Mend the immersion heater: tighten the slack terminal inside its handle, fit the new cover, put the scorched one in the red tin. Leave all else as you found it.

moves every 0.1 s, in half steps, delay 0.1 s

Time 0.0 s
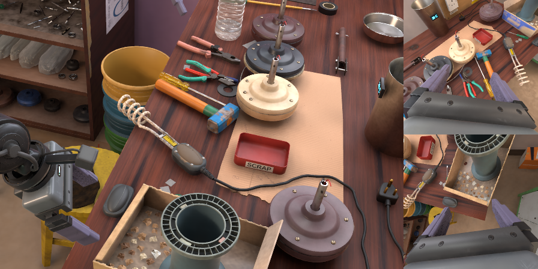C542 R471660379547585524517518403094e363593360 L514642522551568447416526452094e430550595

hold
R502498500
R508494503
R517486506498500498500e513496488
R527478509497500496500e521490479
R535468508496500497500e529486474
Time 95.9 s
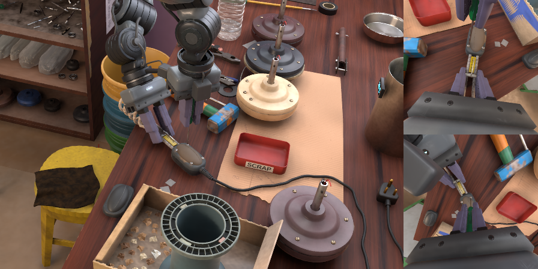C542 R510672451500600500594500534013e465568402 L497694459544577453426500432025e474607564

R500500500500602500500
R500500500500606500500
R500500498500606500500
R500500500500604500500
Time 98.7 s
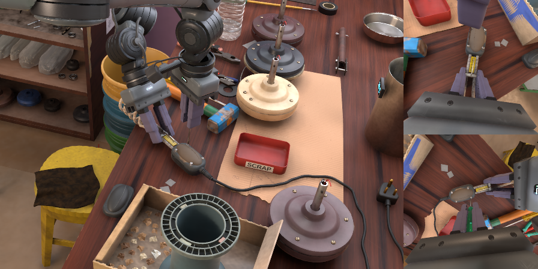C542 R510673451500600500426500567013e466575400 L497694459543577453426500432025e474607564

R498506500500390500500
R498506500500390500500
R498506498500390500500
R498506498500390498500
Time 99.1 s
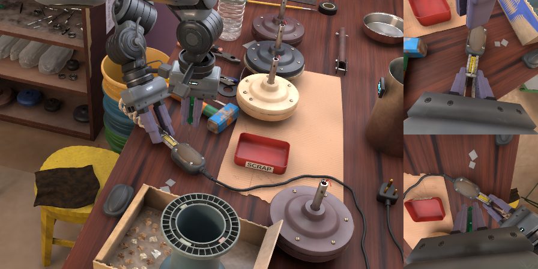C542 R510673451500600501400500501013e466571401 L497694459543577453426500432025e474607564

R498506498500392498500e499494506
R498506498498392498500e500506502
R498506498498390500500e500504502
R500506498500390500500e500504502
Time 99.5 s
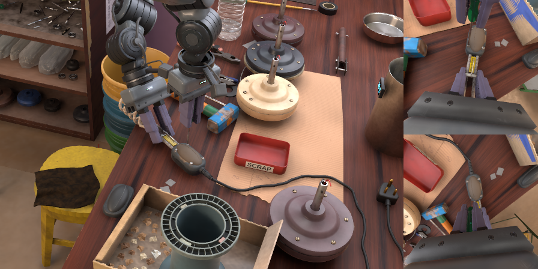C542 R510673451500600500438500421013e465568402 L497694459543577453426500432025e474607564

R500506498500392500500e500504502
R500506498500392498500e500506502
R500506498500390498500e500506502
R500506498500390498500e500500500
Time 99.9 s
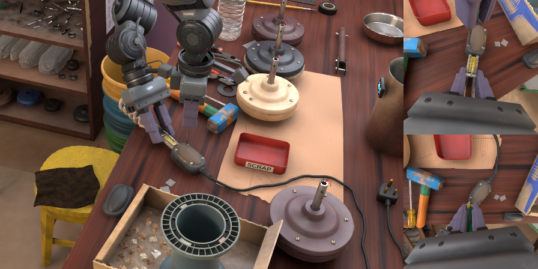C542 R510673451499600500515501401013e465568402 L497694459543577453427500432025e474607564

R502506498500392498500e500500500
R502506498500392498500e500500500
R502506498500390498500e500506502
R502506498500390498500e500506502
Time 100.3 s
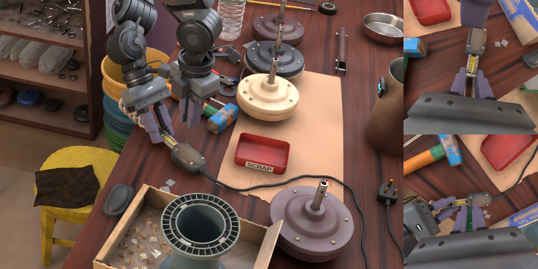C542 R510673451499600500576501435013e465568402 L497694459543577453427500432025e474607564

R500506498500392498500e500500500
R500506500500390498500e500502500
R502506500500390498500e500500500
R502506500500398500500e500502502
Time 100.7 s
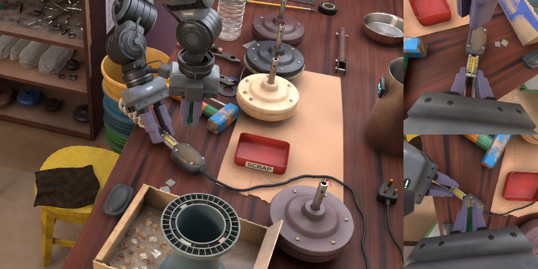C542 R510673451500600500598500522013e465568402 L497694459544577453427500432025e474607564

R500506500500436500500
hold
hold
hold
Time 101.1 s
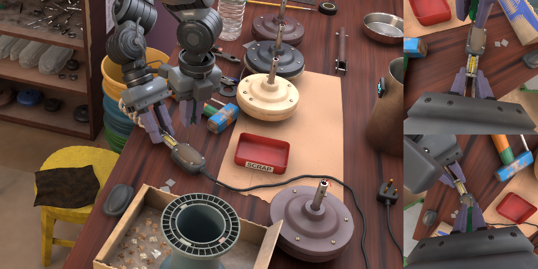C542 R510673451499600500588501547013e465567403 L497694459544577453427500432025e474607564

R500500500
R500494500500504498500
R500492500500544498500
R500496500500586500500
R500500500500602500500
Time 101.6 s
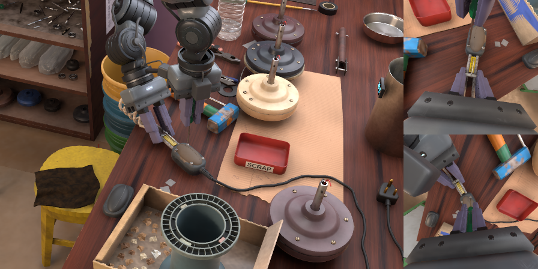C542 R510672451500600500597500525013e466570401 L497694459544577453427500432025e474607564

R500500500500604500500
R500500500500606500500
R500500500500606500500
R500500500500606500500e501512496
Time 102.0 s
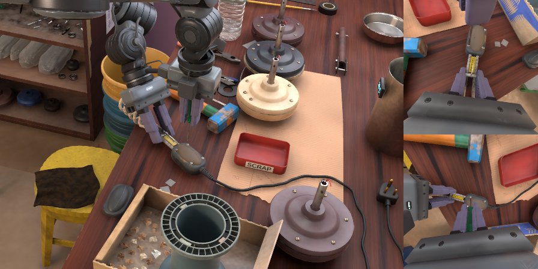C542 R510672451500600500585500447013e466576399 L497694459544577453427500432025e474607564

R500500500500606500500e502498500
R500500500500604500500e502500500
R500500500500606500500e502500500
R500500500500606500500e502498500
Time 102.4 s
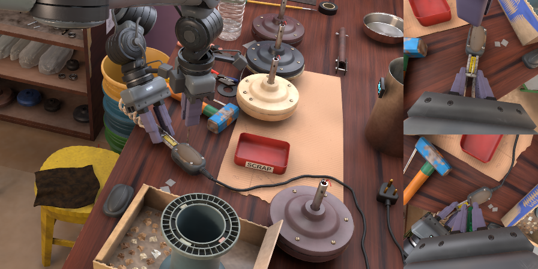C542 R510672451500600500520500402013e466576398 L497694459544577453427500432025e474607564

R500500502500606500500e500504500
R500500500500606500500e502500500
R500500500500606500500e500498500
R500500500500606500500e502498500
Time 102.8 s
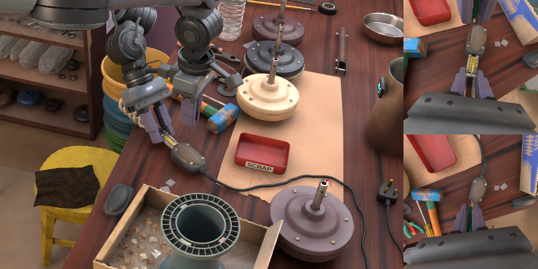C542 R510672451500600500442500419013e466576398 L497694459544577453426500432025e474607564

R500500500500606500500e502500500
R500500500500606500500e502498500
R500500500500606500500e502502500
R500500500500606500500e502504500
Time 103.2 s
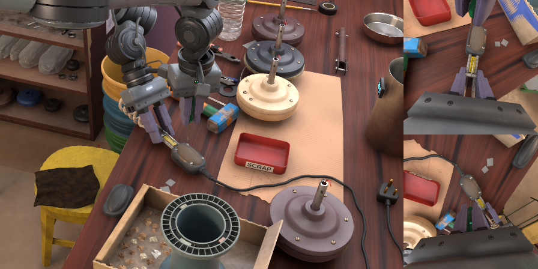C542 R510672451500600500401500486013e466576398 L497694459544577453426500432025e474607564

R502500500500606500500e502500502
R502500500500606500500e500500502
R500500500500606500500e500502500
R500500500500606500500e500498502
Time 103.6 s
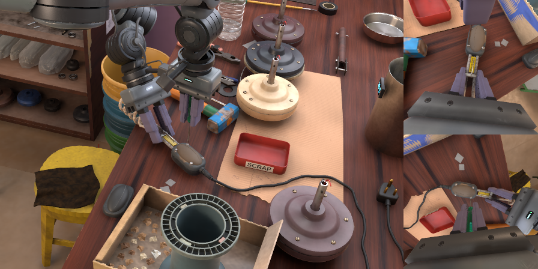C542 R510672451500600500416500555013e466577398 L497694459544577453426500432025e474607564

R500500500500600500500e500504500
R500506500502562500500
R500514500500512500500
R502508500500456500500
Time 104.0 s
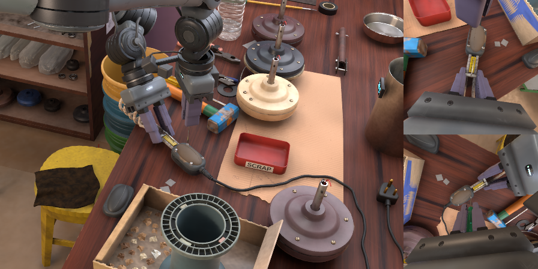C542 R510673451500600500469500595013e466578398 L497694459544577453426500432025e474607564

R500506500500414500500
R500506500500396500500
R498506500500392500500
R498506500500390498500
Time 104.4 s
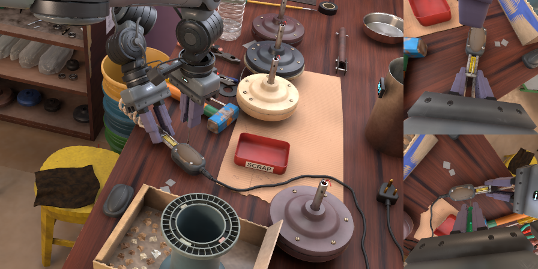C542 R510673451499600500419499559013e466574400 L497694459543577453426500432025e474607564

R498506500500390498500e498466512
R500506498500392500500e498472512
R500506498500390498500e499492506
R498506498500390498500e500500502
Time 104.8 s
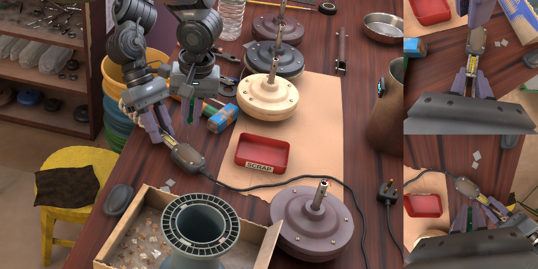C542 R510673451499600501400499492013e465569402 L497694459544577453427500432025e474607564

R500506498498390498500e500502502
R500506498498390498500e500504502
R500506498500390498500
R500506498500392500500e499494506
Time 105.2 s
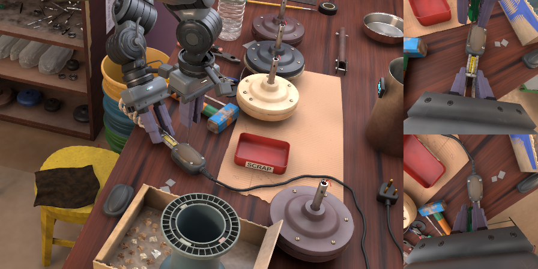C542 R510673451500600500447500415013e465567402 L497694459544577453427500432025e474607564

R500506498498392498500e500504502
R500506498500390498500e501512496
R500506498500390500500e501508496
R500506498500390500500e500500500
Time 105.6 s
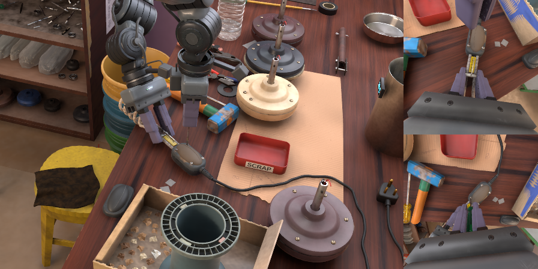C542 R510673451499600500525500403013e465568402 L497694459544577453427500432025e474607564

R500506498500392498500e500500500
R500506498500392498500e500500500
R500506500500390500500e500502502
R500506500500390500500e500502502
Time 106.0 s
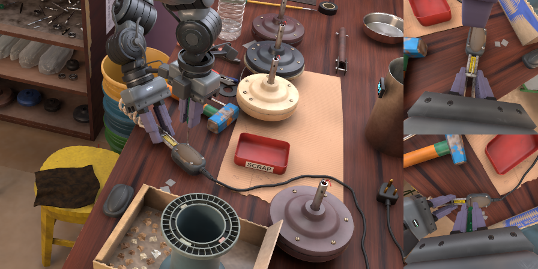C542 R510673451500600500582500443013e465568402 L497694459544577453427500432025e474607564

R500506500500390498500e500504502
R500506500500390498500e500506502
R500506500500400500500e500500500
R500506500500436500500
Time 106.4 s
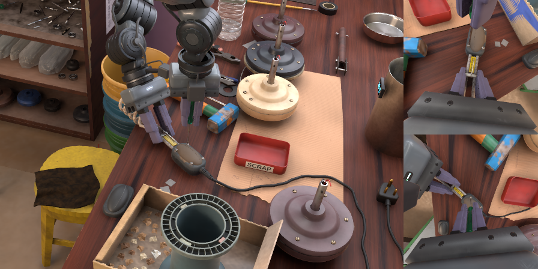C542 R510673451500600500598500522013e465568402 L497694459544577453427500432025e474607564

hold
hold
hold
R500500500
R500494500500504498500
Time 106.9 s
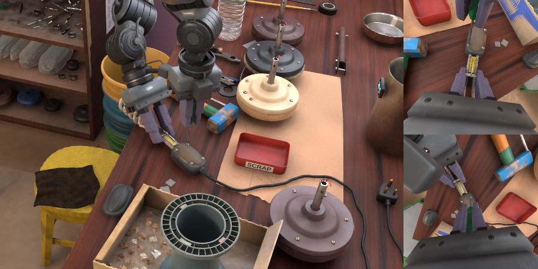C542 R510673451500600500588500547013e465567403 L497694459544577453427500432025e474607564

R500492500500542500500
R500496500500586500500
R500500500500602500500
R500500500500604500500
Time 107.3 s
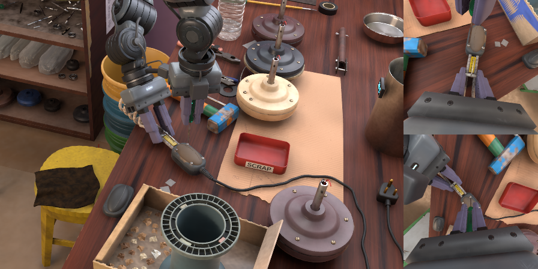C542 R510672451500600500599500515013e465569401 L497694459544577453427500432025e474607564

R500500498500606500500
R500500500500606500500
R500500500500606500500e499516494
R500500500500606500500e502500500
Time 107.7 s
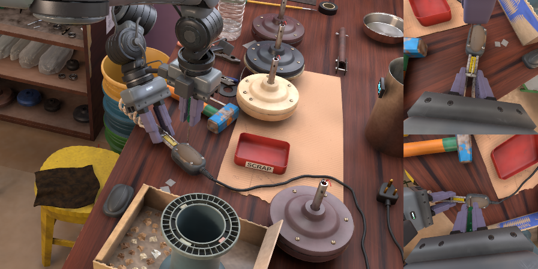C542 R510672451500600500572500431013e466576398 L497694459544577453427500432025e474607564

R500500500500604500500e502500500
R500502502500606500500e500502500
R500502500500606500500e500496500
R500498500500606500500
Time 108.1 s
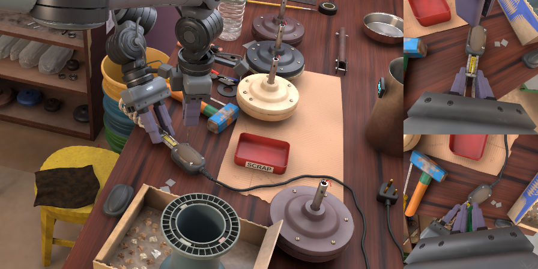C542 R510672451500600500499500400013e466576398 L497694459544577453426500432025e474607564

R500498502500606500500e500502500
R500500500500606500500e503494504
R500500500498606500500e501500506
R500502500500606500500e502502500
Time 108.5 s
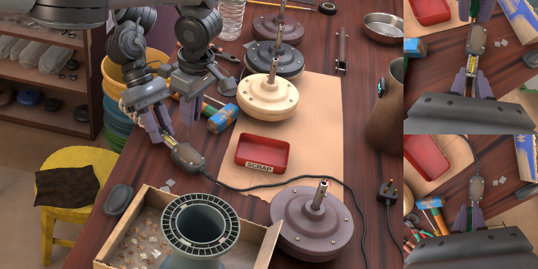C542 R510671451500600500427500432013e466576398 L497694459544577453426500432025e474606564

R500500500500606500500e500500500
R502496500500606500500e502498502
R500500500500606502500e500502502
R500500500500606500500e500496502
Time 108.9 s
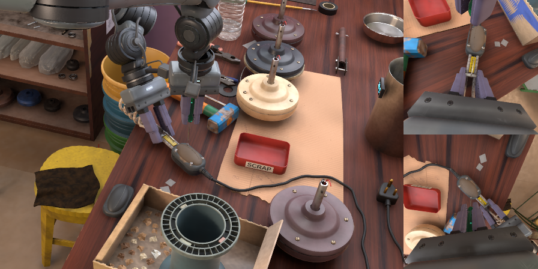C542 R510672451500600500400500497013e466576398 L497694459544576453426500432025e474607564

R500500500500606500500e500498500
R500500500500606500500e500502500
R502500500500606500500e502498500
R500502500500598500500e500504500
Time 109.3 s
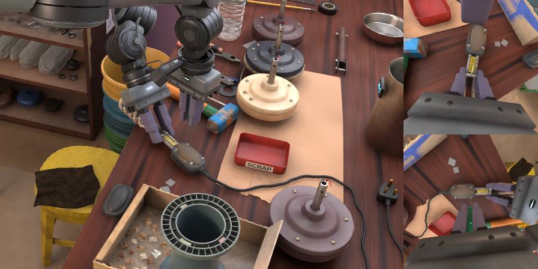C542 R510672451500600500429500571013e466576399 L497694459544576453426500432025e474607564

R500506500500560500500
R502510500500514500500
R500510500500458500500
R500506500502414500500
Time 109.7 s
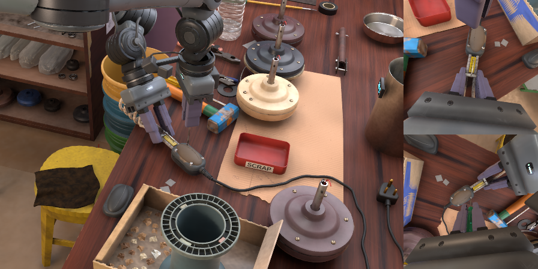C542 R510673451500600500463500593013e466577399 L497694459543576452426500432025e474607564

R498506500500396500500
R498506500500392498500
R498506500500392498500e498470512
R498506498500392500500
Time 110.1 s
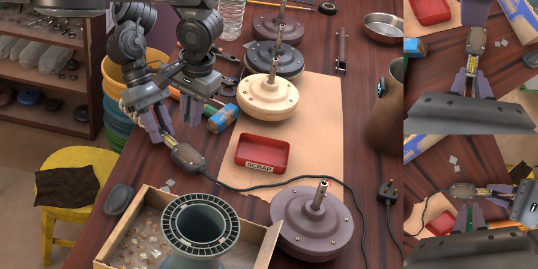C542 R510673451500600500413500550013e466573400 L497694459543576452426500432025e474607564

R498506498500390500500
R498506498500390498500e499490508
R498506498498390498500e501504504
R500506498498392498500e501506504
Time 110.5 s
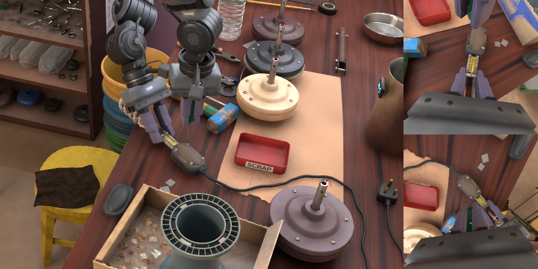C542 R510673451500600501408500462013e465568402 L497694459544576453426500432025e474607564

R500506498500392498500e500506502
R500506498500390498500e500504502
R500506498500390498500e500500500
R500506498500390498500e500500500
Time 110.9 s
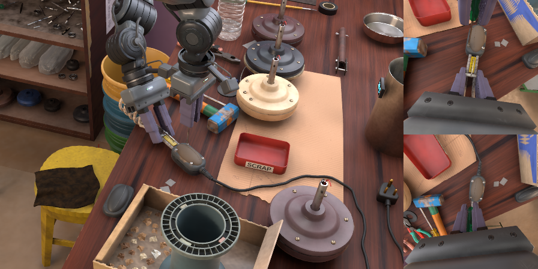C542 R510673451499600500465500406013e465568402 L497694459544576453426500432025e474607564

R500506498500392498500e500500500
R502506498500392498500e500506502
R502506498500390498500e500506502
R500506498500390498500e500504502
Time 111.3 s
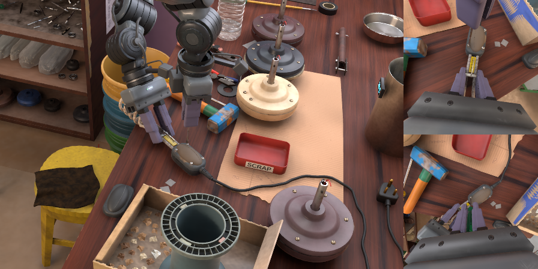C542 R510673451499600500544501410013e465568402 L497694459544577453426500432025e474607564

R500506500500392498500e500502502
R500506500500392498500e500500500
R500506500500390500500e500500500
R500506500500390500500e500504502
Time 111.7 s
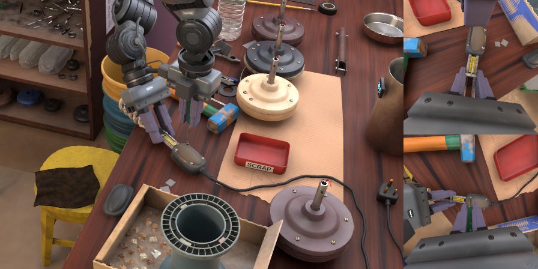C542 R510673451500600500596500471013e465567403 L497694459544577453427500432025e474607564

R500506500500392500500e501508496
R500506500500398498500
R500506500502436500500
R500506500500476500500
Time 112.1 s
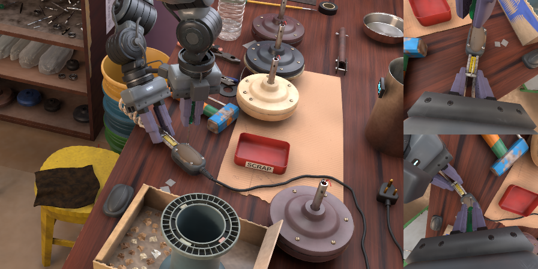C542 R510673451500600500590500544013e465566403 L497694459544577453427500432025e474607564

hold
hold
R500500500
R500494500500506500500
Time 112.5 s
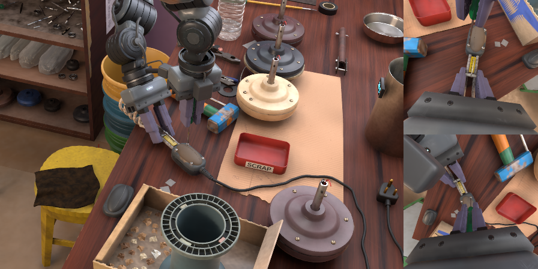C542 R510673451500600500588501548013e465566403 L497694459544577453427500432025e474607564

R500492500500544500500
R500496500500586500500
R500500498500602500500
R500500500500604500500
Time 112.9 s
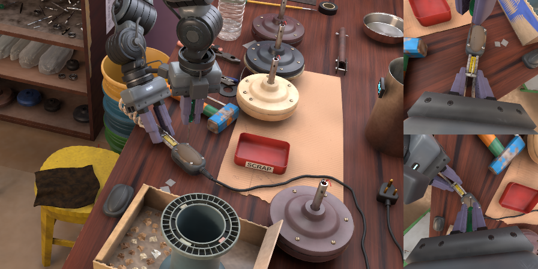C542 R510672451499600500600501505013e466570401 L497694459544576453426500432025e474607564

R500500500500606500500
R500500500500606500500
R500500500500606500500e499514494
R500500500498606500500
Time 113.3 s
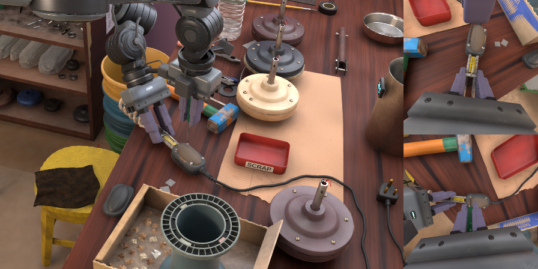C542 R510672451499600500572501431013e466575398 L497694459544576453426500432025e474607564

R500500500498606500500e502504502
R498500500500606500500e498492500
R500500500500604500500e500496500
R502500500500604500500e500506498
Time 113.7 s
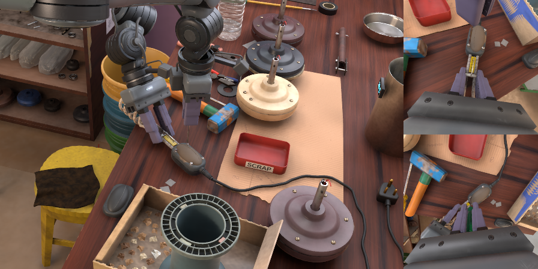C542 R510672451500600500509500400013e466576398 L497694459544576453426500432025e474607564

R500500502500606500500e500500500
R500500500500606500500e502498500
R500500500500606500500e498500498
R500500500500606500500e500496500
